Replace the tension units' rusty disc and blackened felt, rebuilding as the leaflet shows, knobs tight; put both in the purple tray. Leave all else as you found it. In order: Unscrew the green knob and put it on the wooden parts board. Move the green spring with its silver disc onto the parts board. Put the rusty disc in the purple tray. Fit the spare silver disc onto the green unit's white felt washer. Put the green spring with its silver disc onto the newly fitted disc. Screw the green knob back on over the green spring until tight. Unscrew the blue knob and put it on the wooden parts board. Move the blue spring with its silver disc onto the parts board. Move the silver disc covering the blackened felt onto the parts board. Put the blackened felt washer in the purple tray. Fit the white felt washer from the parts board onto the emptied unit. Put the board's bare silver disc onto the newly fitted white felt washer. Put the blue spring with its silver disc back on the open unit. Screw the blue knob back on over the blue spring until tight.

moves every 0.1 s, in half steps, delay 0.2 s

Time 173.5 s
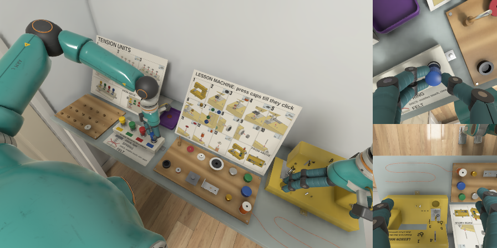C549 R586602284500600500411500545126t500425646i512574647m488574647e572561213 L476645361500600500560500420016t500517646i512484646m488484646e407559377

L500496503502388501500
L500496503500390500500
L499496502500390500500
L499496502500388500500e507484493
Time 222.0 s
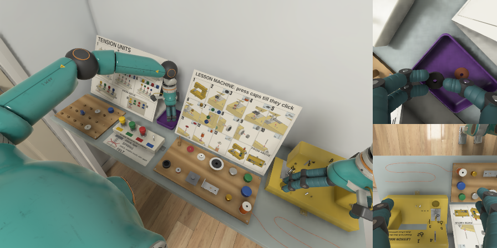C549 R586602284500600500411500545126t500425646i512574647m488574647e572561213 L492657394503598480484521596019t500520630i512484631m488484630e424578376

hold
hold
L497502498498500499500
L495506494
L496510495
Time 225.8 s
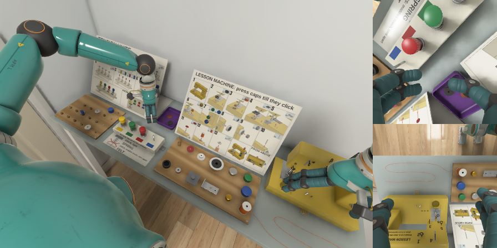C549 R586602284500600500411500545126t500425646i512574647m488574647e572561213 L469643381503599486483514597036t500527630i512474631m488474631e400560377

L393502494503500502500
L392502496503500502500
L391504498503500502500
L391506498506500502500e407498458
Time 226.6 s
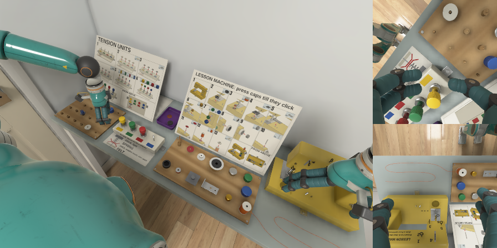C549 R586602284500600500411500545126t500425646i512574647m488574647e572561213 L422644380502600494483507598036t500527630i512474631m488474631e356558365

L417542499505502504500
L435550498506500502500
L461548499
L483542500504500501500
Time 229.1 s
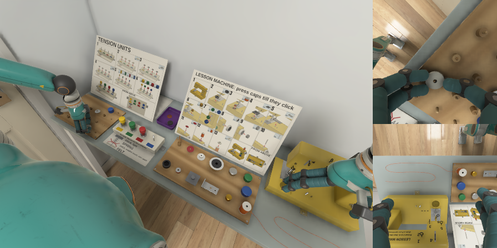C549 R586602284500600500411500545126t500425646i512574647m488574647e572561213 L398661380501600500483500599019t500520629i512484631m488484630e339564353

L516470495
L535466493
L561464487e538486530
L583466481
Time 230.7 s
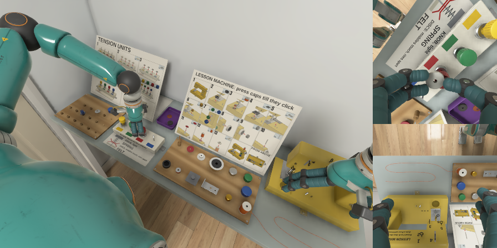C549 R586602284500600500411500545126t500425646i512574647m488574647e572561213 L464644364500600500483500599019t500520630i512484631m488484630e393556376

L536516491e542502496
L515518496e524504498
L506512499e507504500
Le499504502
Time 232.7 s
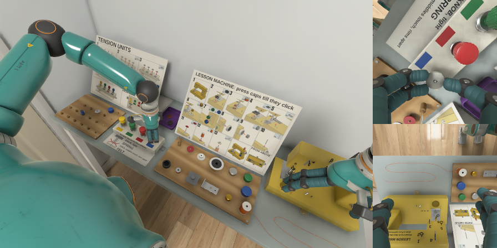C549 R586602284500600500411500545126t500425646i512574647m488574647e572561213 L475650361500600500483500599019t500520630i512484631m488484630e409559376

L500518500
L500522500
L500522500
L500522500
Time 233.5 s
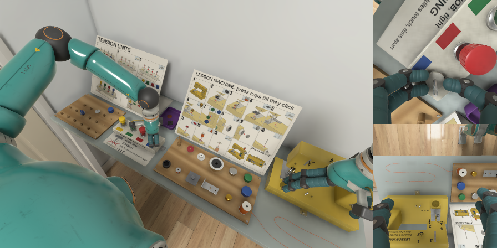C549 R586602284500600500411500545126t500425646i512574647m488574647e572561213 L476657361500600500483501599019t500520630i512484631m488484630e410564377

hold
Lt500499500i500501500m500501500
L499498502t500500499i500501500m500500501
Lt500502500i500498500m500498500
L500494500t500503500i500497500m500497500
L501482498502500501500t500506500i500493499m500493499
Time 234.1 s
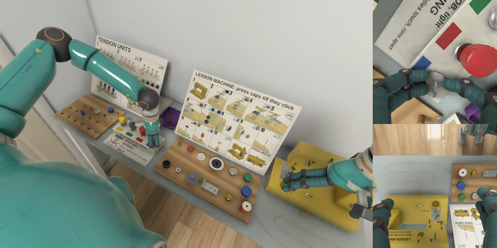C549 R586602284500600500411500545126t500425646i512574647m488574647e572561213 L475658361500600500483500599019t500520630i512484631m488484631e410564377

L500470500t500506500i500491500m500491500
L500460500i500493500
L497456500
L488462506
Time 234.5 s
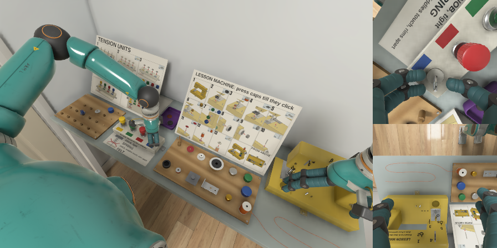C549 R586602284500600500411500545126t500425646i512574647m488574647e572561213 L476654361500600500483500599030t500525629i512478631m488478630e410562377

L474476516
L453484528
L433488538
L419490547e414492497
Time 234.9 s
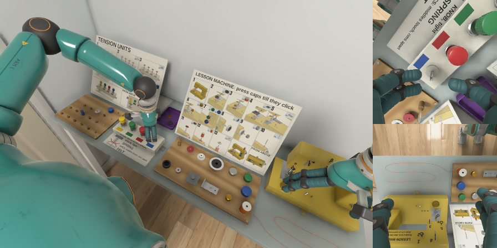C549 R586602284500600500411500545126t500425646i512574647m488574647e572561213 L473646363500600501483499599037t500528629i512474631m488474631e405558376

L411494552e407494492
L410496553e406500486
L410498553e411504483
L410502553500498500500e413502477
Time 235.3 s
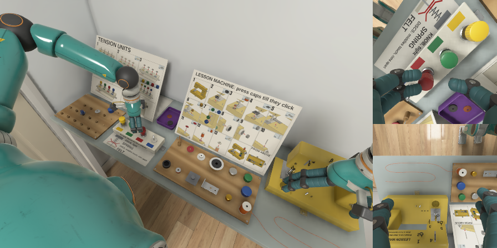C549 R586602284500600500411500545126t500425646i512574647m488574647e572561213 L456644373500600501483500599037t500528629i512474631m488474631e387556376

L410504553
L410506553
L410508553
L410514553
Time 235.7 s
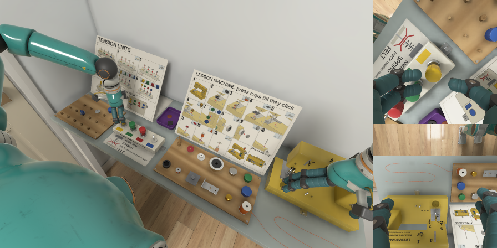C549 R586602284500600500411500545126t500425646i512574647m488574647e572561213 L437644384501600500482500598037t500528629i512474631m488474631e368557371

L411518552
L414524551
L418530549e471506482
L431540541e483508490
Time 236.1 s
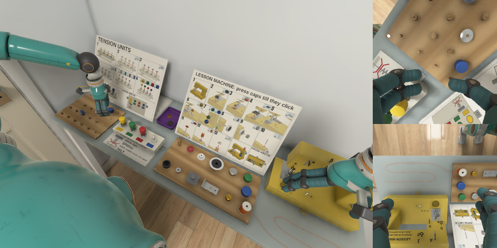C549 R586602284500600500411500545126t500425646i512574647m488574647e572561213 L417647396500600500482500598037t500528629i512474631m488474631e354561365

L449544532
L470544518
L487540508
L497530500
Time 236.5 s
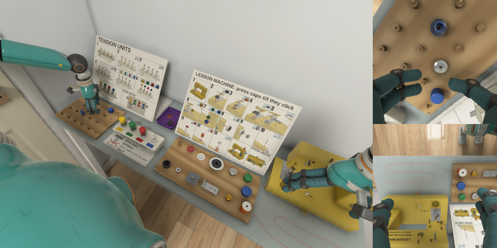C549 R586602284500600500411500545126t500425646i512574647m488574647e572561213 L402655405500600500482500598037t500528629i512474631m488474631e350563362

L500520500
L500510500
hold
hold
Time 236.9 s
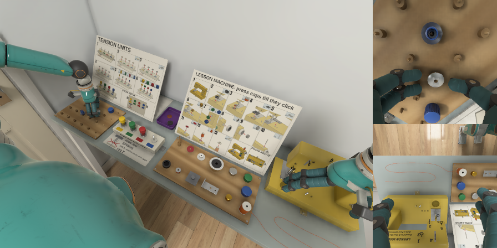C549 R586602284500600500411500545126t500425646i512574647m488574647e572561213 L400662406500600500482500598037t500528629i512474631m488474631e351565364

hold
Lt500492500i500505500m500505500
hold
Lt500494500i500505500m500505500
Li500505500m500505500
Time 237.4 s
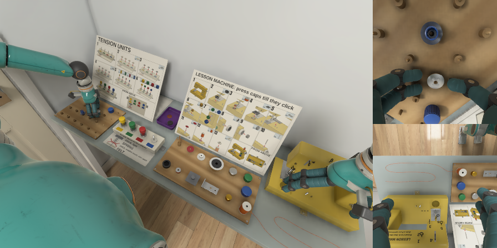C549 R586602284500600500411500545126t500425646i512574647m488574647e572561213 L400662406500600500482500598031t500524630i512476631m488476631e351566364

Li500505500m500505500
Lt500499500i500505500m500505500
Lt500497500i500505500m500505500
Lt500497500i500505500m500505500
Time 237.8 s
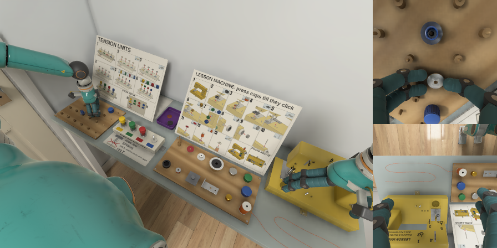C549 R586602284500600500411500545126t500425646i512574647m488574647e572561213 L400662406500600500482500598021t500520630i512482631m488482631e351566364

Lt500496500i500505500m500505500
Lt500501500i500505500m500501500
Lt500500499i500501499m500501499
Lt500498499i500501499m500502499
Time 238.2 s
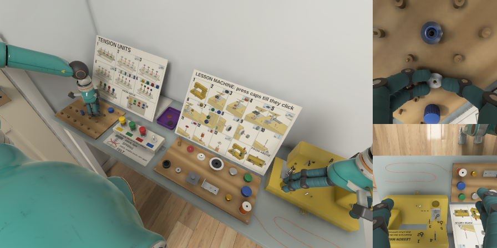C549 R586602284500600500411500545126t500425646i512574647m488574647e572561213 L401662406500600500482500598014t500518630i512487631m488487631e351566364

Lt500498499m500501499
Lt500497499i500501499m500502499
Li500502499
hold
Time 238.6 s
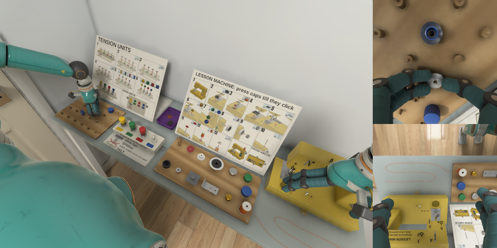C549 R586602284500600500411500545126t500425646i512574647m488574647e572561213 L400662406500600500482500598014t500518630i512488631m488487631e351566364

hold
L500490500
L501478498
L510462493
L522454486
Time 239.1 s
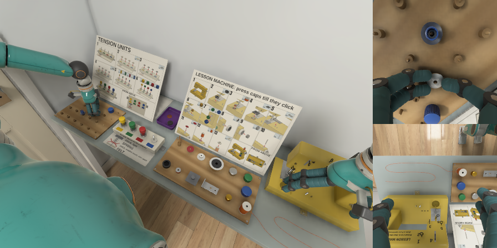C549 R586602284500600500411500545126t500425646i512574647m488574647e572561213 L400661406500600500482500598013t500518630i512488631m488487631e351565364

L549452474
L571456460
L582466451e534480517
L587474447497502500500
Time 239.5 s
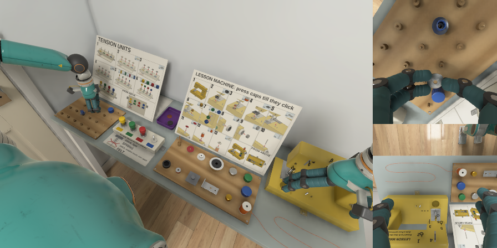C549 R586602284500600500411500545126t500425646i512574647m488574647e572561213 L406652403500600501482499598013t500518630i512488631m488487631e350563363

L590478447
L590484447
L590486447
L590488447e574488527
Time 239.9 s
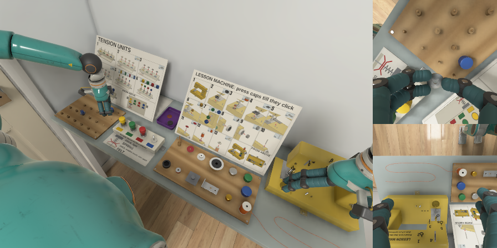C549 R586602284500600500411500545126t500425646i512574647m488574647e572561213 L424646391500600500483500599013t500518630i512488631m488487631e359559367

L591490445e580482523
L591494445
L590498447
L590500447
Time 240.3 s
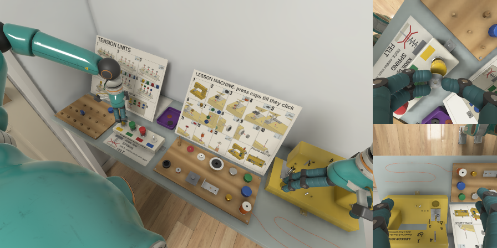C549 R586602284500600500411500545126t500425646i512574647m488574647e572560213 L444643380500600500483500599013t500518630i512488631m488487631e375556373

L588502450
L580506454e588498502
L568510460501500498500
L549514469
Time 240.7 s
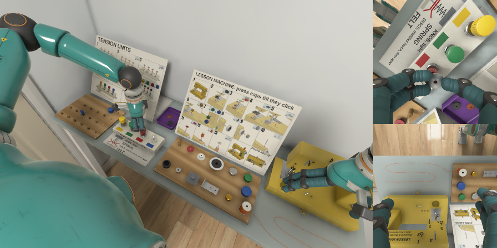C549 R586602284500600500411500545126t500425646i512574647m488574647e572560213 L463643368500600500483500599013t500518630i512488631m488487631e394556376

L530516482
L513520492
hold
L500504500
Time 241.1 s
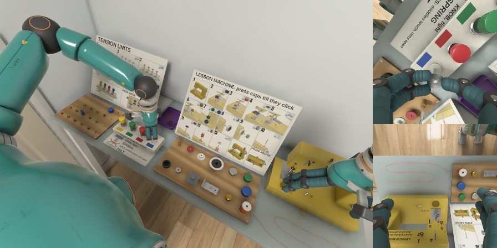C549 R586602284500600500411500545126t500425646i512574647m488574647e572561213 L475646361500600500483500599013t500518630i512488631m488487631e407557376

hold
hold
L499502502
hold
L499506502
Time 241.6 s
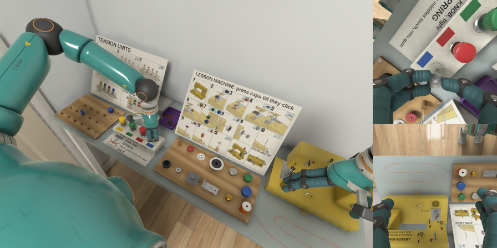C549 R586602284500600500411500545126t500425646i512574647m488574647e572561213 L475648361500600500483500599013t500518630i512488631m488487631e408558376

L499508502
L500510500
L500510500
hold
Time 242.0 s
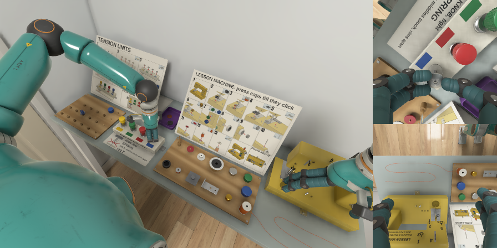C549 R586602284500600500411500545126t500425646i512574647m488574647e572561213 L475649361500600500483500599013t500518630i512488631m488487631e408559376

hold
hold
L500506500
L500512500
L500516500
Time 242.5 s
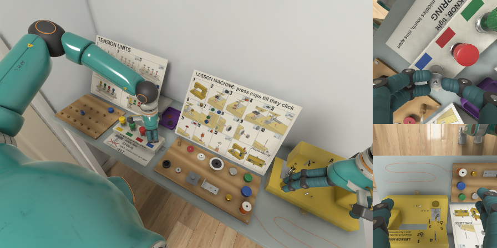C549 R586602284500600500411500545126t500425646i512574647m488574647e572561213 L475650361500600500483500599013t500518630i512488631m488487631e408560376

L500518500
L500520500
L500518500
L500516500
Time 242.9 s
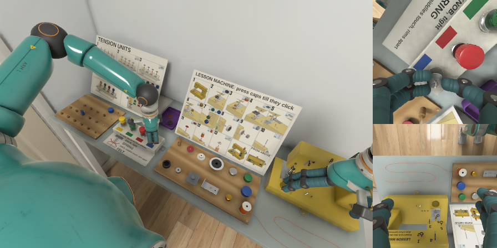C549 R586602284500600500411500545126t500425646i512574647m488574647e572561213 L475653361500600500483500599013t500518630i512488631m488487631e409561377

L500514500
hold
hold
hold
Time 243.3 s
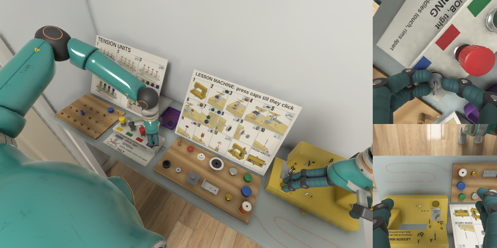C549 R586602284500600500411500545126t500425646i512574647m488574647e572561213 L475657361500600500483500599013t500517630i512488630m488487630e410564377

Lt500499499i500501500m500501500
L500498500t500500499i500501500m500501500
Lt500502500i500498500m500498500
L500494500t500503500i500497500m500497500
L500482500t500505500i500495500m500495500
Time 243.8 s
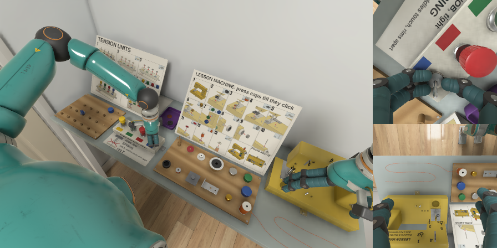C549 R586602284500600500411500545126t500425646i512574647m488574647e572561213 L475657361500600500483500599013t500518629i512488631m488487631e410564377

L500468500t500508500i500490500m500490500
L498458499t500506501i500490500m500490500
L494452501t500504500
L479458509t500501500
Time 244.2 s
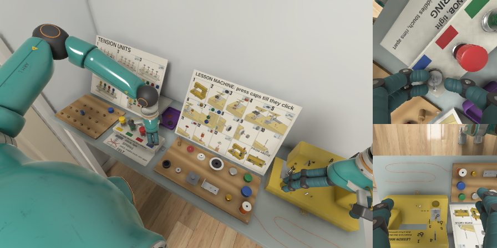C549 R586602284500600500411500545126t500425646i512574647m488574647e572561213 L475653361500600500483500599023t500523629i512483631m488482631e409562377

L456470520
L432482530e428480497
L414490537
L406494541
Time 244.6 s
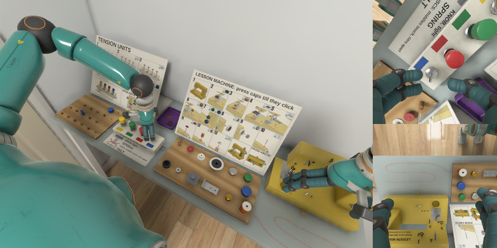C549 R586602284500600500411500545126t500425646i512574647m488574647e572561213 L470644363500600500483500599034t500526629i512475631m488475631e402557376

L404500541
L402504543
L402506543
L404508541e413508470
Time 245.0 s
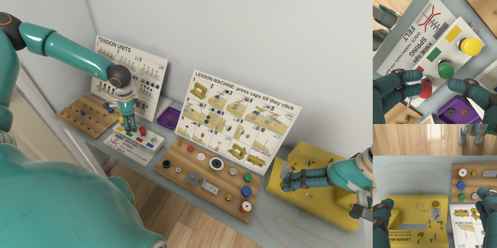C549 R586602284500600500411500545126t500425646i512574647m488574647e572561213 L451643372501600500483500599034t500526629i512475631m488475631e381556374

L404508541e420504464
L404510541
L402512543
L404514541
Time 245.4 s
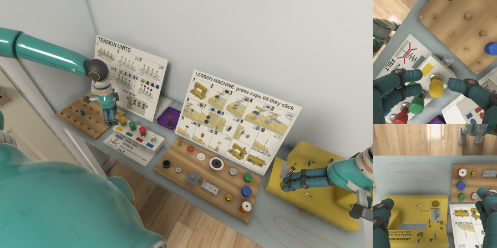C549 R586602284500600500411500545126t500425646i512574647m488574647e572561213 L429644381500600500483500599034t500526629i512475631m488475631e361558368

L404516541
L405518542
L406520541
L414520537
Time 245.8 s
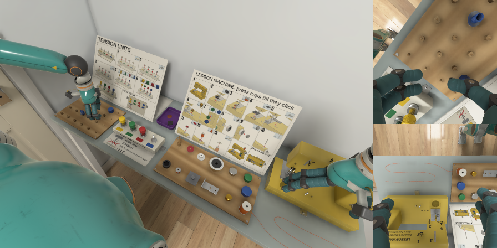C549 R586602284500600500411500545126t500425646i512574647m488574647e572561213 L408647391500600500483500599034t500526629i512475631m488475631e346561359

L427522533
L444524526
L461526516
L481530509
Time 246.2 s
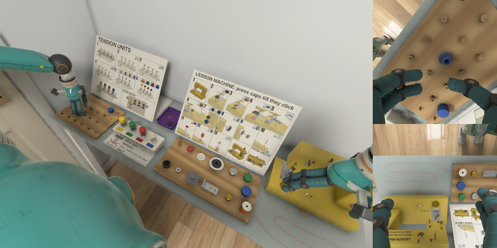C549 R586602284500600500411500545126t500425646i512574647m488574647e572561213 L390652399500600500483500599034t500526629i512475631m488475631e339563352

L495532504
L500530500e512502514
L500520500e509498509
L500510500
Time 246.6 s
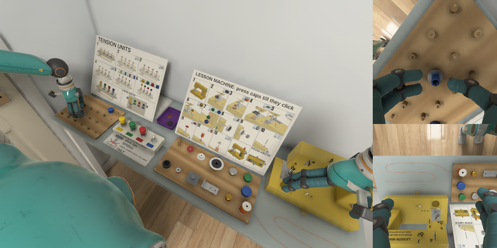C549 R586602284500600500411500545126t500425646i512574647m488574647e572561213 L384658401500600500483500599034t500526629i512475631m488475631e339564353

hold
hold
hold
L502498501t500493500i500505500m500505500
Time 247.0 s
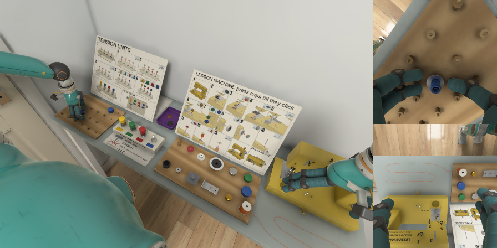C549 R586602284500600500411500545126t500425646i512574647m488574647e572560213 L384661401500600500483500599034t500526629i512475631m488475631e340564354

L504498501
Li500505500m500505500
Li500505500m500505500
Lt500499500i500505500m500505500
Lt500498500i500505500m500505500
